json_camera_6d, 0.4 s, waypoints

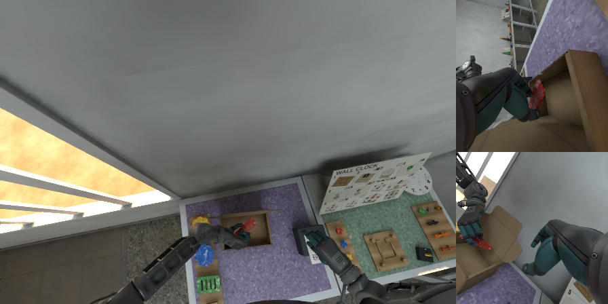R 283 310 693, -33 -13 94, -47 -84 -28, 28, tips 15 17 124, 15 77 125, 6 43 75, -10 40 66. L 71 336 828, 55 -19 81, -66 -70 28, 19, tips 15 -23 124, 15 -69 125, 6 -45 63, -10 -43 56. Base. Head -11 69. Camera 989, 0 -36 -93
{"right": {"position": [0.283, 0.310, 0.693], "rotation": [-0.820, 0.531, -0.214, -0.471, -0.838, -0.276], "gripper": 0.028, "thumb": [0.015, 0.017, 0.124], "index": [0.015, 0.077, 0.125], "middle": [0.006, 0.043, 0.075], "ring": [-0.010, 0.040, 0.066]}, "left": {"position": [0.071, 0.336, 0.828], "rotation": [-0.515, 0.689, 0.510, -0.661, -0.698, 0.275], "gripper": 0.019, "thumb": [0.015, -0.023, 0.124], "index": [0.015, -0.069, 0.125], "middle": [0.006, -0.045, 0.063], "ring": [-0.010, -0.043, 0.056]}, "base": [0.000, 0.000, 0.000], "head": [-0.199, 1.200]}

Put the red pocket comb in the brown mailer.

{"right": {"position": [0.283, 0.310, 0.693], "rotation": [-0.820, 0.531, -0.214, -0.471, -0.838, -0.276], "gripper": 0.027, "thumb": [0.015, 0.017, 0.124], "index": [0.015, 0.077, 0.125], "middle": [0.006, 0.043, 0.075], "ring": [-0.010, 0.040, 0.066]}, "left": {"position": [0.074, 0.347, 0.869], "rotation": [-0.514, 0.738, 0.437, -0.722, -0.647, 0.245], "gripper": 0.004, "thumb": [0.016, -0.035, 0.122], "index": [0.016, -0.058, 0.123], "middle": [0.006, -0.045, 0.063], "ring": [-0.010, -0.043, 0.056]}, "base": [0.000, 0.000, 0.000], "head": [-0.199, 1.200]}
